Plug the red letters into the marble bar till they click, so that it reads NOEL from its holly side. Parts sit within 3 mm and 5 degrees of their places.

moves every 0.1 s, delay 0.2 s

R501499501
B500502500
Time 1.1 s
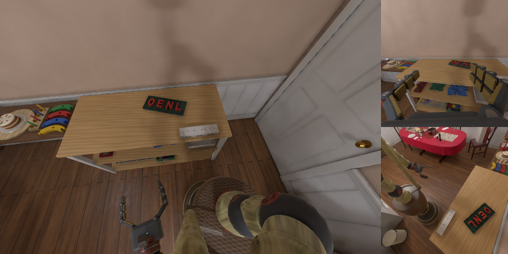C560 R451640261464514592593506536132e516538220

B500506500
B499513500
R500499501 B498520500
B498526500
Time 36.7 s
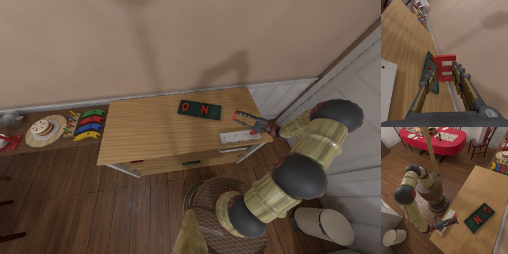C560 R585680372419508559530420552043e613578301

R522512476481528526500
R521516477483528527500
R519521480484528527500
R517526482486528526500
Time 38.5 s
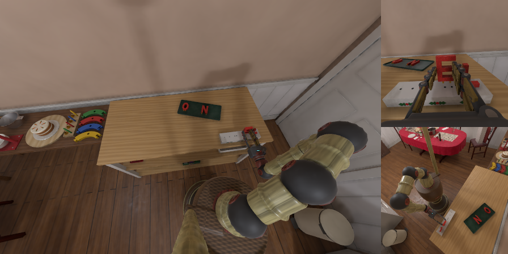C560 R604702356486508599599500514043e624594296

hold
R502502499
R504504498
R504505498
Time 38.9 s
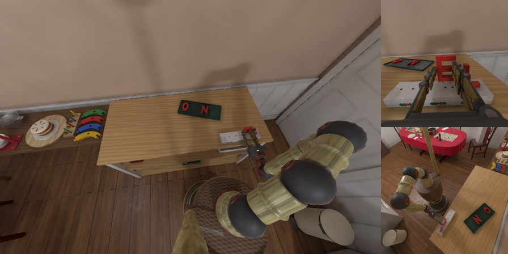C560 R603702356486508599599500514043e624594296

R502503498
R500503499
R499503499
R499503500
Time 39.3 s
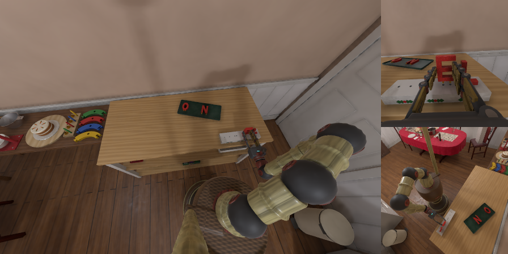C560 R605705355486508599599500514043e626597295

R499503500
R499503500
R499504500
R498503500
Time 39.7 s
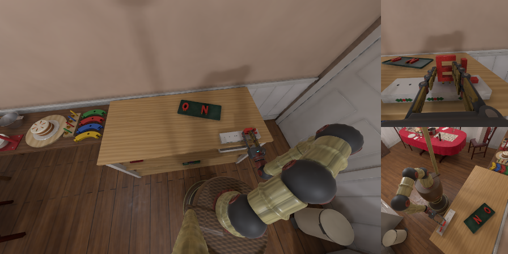C560 R605707356487508599599500514043e626598296

hold
hold
R499498499
hold
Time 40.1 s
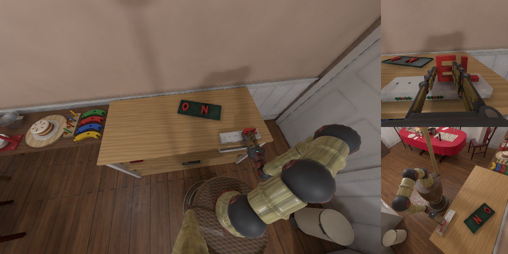C560 R605708356487508599599500514043e626600296

R499500499
R499502499
R499504499
R498506499498500499500
R498507499496500499500
R498509499495500500500
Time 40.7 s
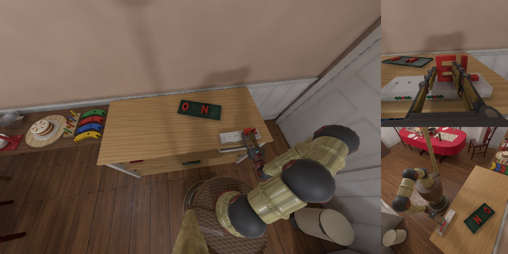C560 R605709356486507599599499514043e627602297

R498509499495500500500
hold
hold
hold
